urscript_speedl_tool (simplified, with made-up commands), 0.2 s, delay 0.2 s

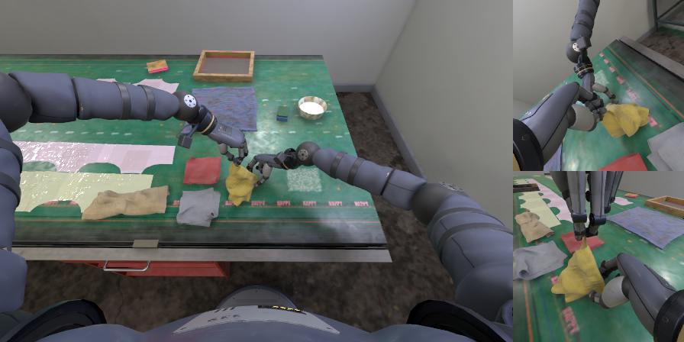R -11 619 395, -45 82 -35, -61 0 79, 21, tips 15 28 124, 24 63 125, 6 65 125, -10 40 66, -21 39 60. L -66 520 402, 6 100 -5, -100 6 2, 0, tips 15 -47 121, 24 -52 124, 6 -50 124, -10 -43 56, -22 -42 51. Base. Head 0 55. Camera 1500, 0 82 57, 100 0 0

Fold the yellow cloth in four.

right: speedl(in_tool([0.000, 0.000, 0.000, 0.00, 0.00, 0.00]), a=5)
right: rq_move(237)
right: set_thumb([0.000, 0.015, 0.000])
right: set_index([0.000, -0.018, 0.000])
right: set_middle([0.000, -0.015, 0.000])
right: set_ring([0.000, 0.000, 0.000])
right: set_little([0.000, 0.000, 0.000])
left: speedl(in_tool([0.000, 0.000, 0.000, 0.00, 0.00, 0.00]), a=5)
left: rq_move(255)
left: set_thumb([0.000, 0.000, 0.000])
left: set_index([0.000, 0.000, 0.000])
left: set_middle([0.000, 0.000, 0.000])
left: set_ring([0.000, 0.000, 0.000])
left: set_little([0.000, 0.000, 0.000])
set_base([0.000, 0.000, 0.00])
set_head([0.00, 0.00])
